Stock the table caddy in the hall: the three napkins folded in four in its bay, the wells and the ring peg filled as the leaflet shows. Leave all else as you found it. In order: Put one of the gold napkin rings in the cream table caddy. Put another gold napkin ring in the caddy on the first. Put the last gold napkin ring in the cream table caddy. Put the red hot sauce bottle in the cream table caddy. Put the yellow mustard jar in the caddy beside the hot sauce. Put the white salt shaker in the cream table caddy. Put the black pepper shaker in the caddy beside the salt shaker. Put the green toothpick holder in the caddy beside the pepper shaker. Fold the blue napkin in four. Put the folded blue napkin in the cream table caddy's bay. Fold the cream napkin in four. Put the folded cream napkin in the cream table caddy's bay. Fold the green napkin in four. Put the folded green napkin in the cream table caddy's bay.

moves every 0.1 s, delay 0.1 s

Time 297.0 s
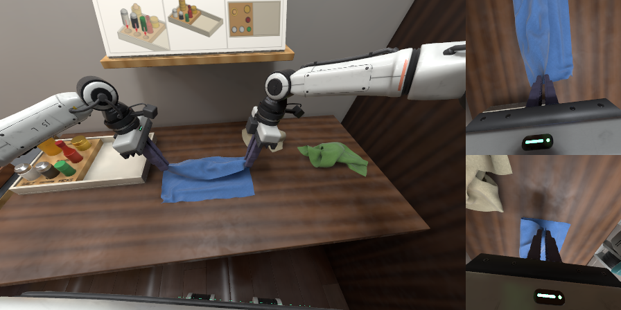C549 R512610334478597492511494401010e580518292 L444610331523597500510498401007e381553274 E503549

L500501498
R500501500
R500500500499500500500
R500500500 L500500500
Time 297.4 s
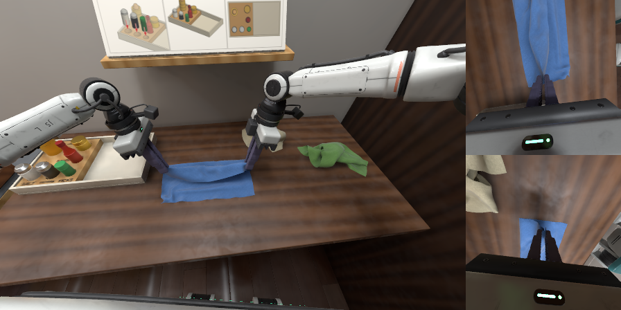C549 R513610332478597490510492401010e579518292 L445610329523597497510494401007e381553274 E503549

hold
hold
hold
R500501499 L500501499500500501500
R500502499501500499500 L500502497
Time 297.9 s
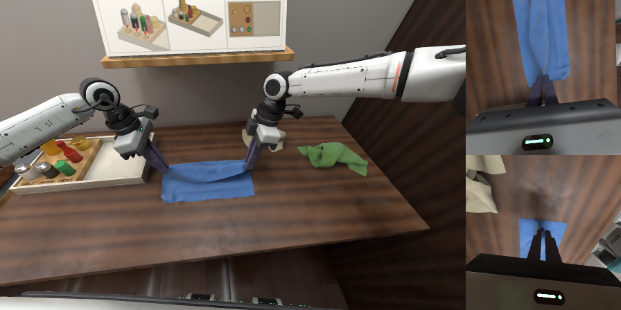C549 R513610332478597489510491401010e579519292 L444610329523597497511494401007e381553274 E503549

R501503498 L501503495500500501500
R501504496500500498500 L500504494500500502500
R501505495500500497500 L500505493499500503500
R501506495501500497500 L500506492499500503500
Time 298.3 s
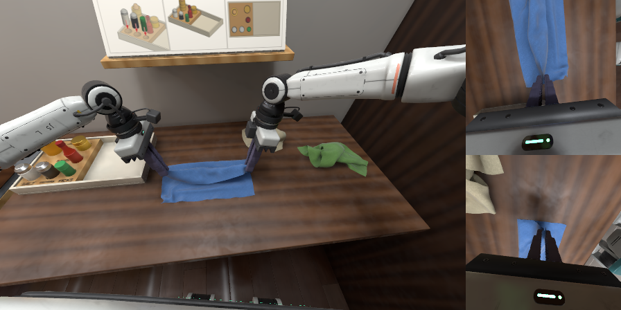C549 R513612331481598489510491401010e578518292 L445612326520598496511494401007e381554274 E503549

R501506495502500497500 L501507493499500502500
R501507495502500497500 L501507494500500503500
R501508496502500497500 L500508495501501503500
R501509496502499497500 L500508496501500504500
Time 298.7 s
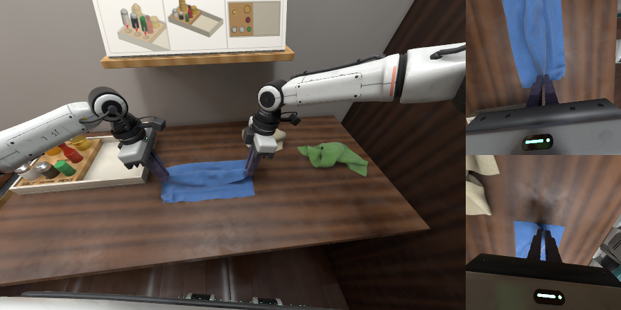C549 R513615329485599492510493401010e577517292 L445615324516599496510494401007e381554274 E503549

R500509497503499497500 L500509498501500504500
R500509497503500497500 L500509500502500504500
R500508498504500497500 L499509502502500504500
R500507500504500497500 L499508503502500503500
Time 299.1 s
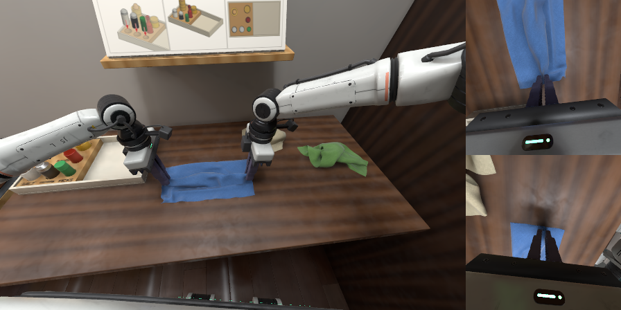C549 R513619327490599496510497401010e575517293 L445619323510599498511497401007e382556274 E503549

R500505500 L500505502502500502500
R500504501501500499500e494496500 L500503501502500502500
R500502500501500499500e495496500
L500501500
